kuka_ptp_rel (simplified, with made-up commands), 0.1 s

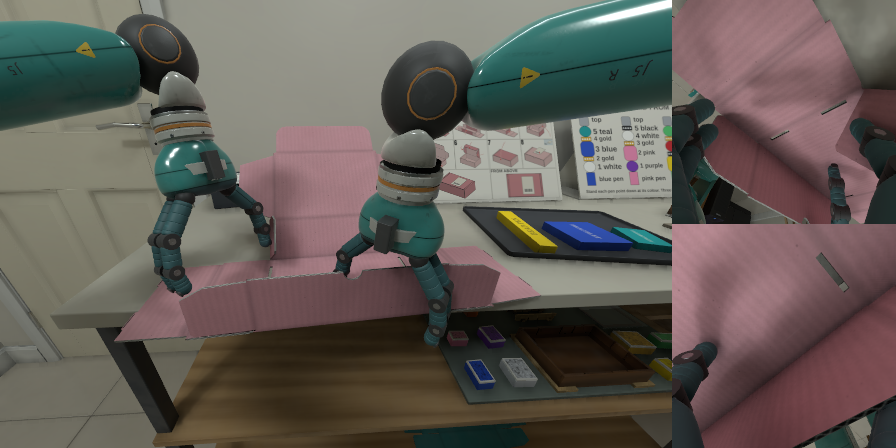R joints 83 43 -78 103 -104 77 23, 437 -62 832, 6 6 -100, -56 -83 -8, 114, tips 0 -66 146, 12 65 147, -12 66 147. L joints 64 44 -42 91 -101 100 20, 474 146 878, -14 -18 -97, 84 -54 -2, 112, tips 0 65 146, 12 -64 146, -12 -64 146. Torso joints 469. Base. Head 0 25. Camera 199 -1 1052, 91 0 -42, 0 -100 0

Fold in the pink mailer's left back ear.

R: PTP_REL {A1 -0.03, A2 0.07, A3 0.01, A4 0.01, A5 0.01, A6 -0.04, A7 -0.06}
R: GRIP(98.7)
R: SET_thumb({thumb_x 0.0, thumb_y -1.0, thumb_z -0.6})
L: PTP_REL {A1 -2.48, A2 2.97, A3 1.20, A4 4.20, A5 1.04, A6 -0.09, A7 0.73}
L: GRIP(113.6)
